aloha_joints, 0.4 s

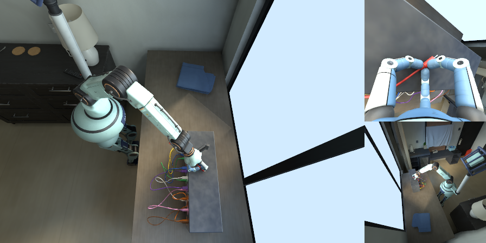R joints 42 39 89 2 14 64, 508 -480 247, 40 -41 -82, -35 -89 28, 11, tips 0 -13 133, 12 6 132, -11 6 133. Torso joints 315. Base. Camera 324 -648 1208, 13 43 -89, 98 -20 5
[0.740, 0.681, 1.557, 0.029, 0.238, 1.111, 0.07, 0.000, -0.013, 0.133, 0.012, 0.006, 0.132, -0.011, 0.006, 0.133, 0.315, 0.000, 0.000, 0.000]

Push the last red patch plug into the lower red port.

[0.740, 0.691, 1.555, 0.006, 0.228, 1.130, 0.00, 0.000, -0.010, 0.131, 0.007, 0.004, 0.130, -0.006, 0.003, 0.130, 0.315, 0.000, 0.000, 0.000]
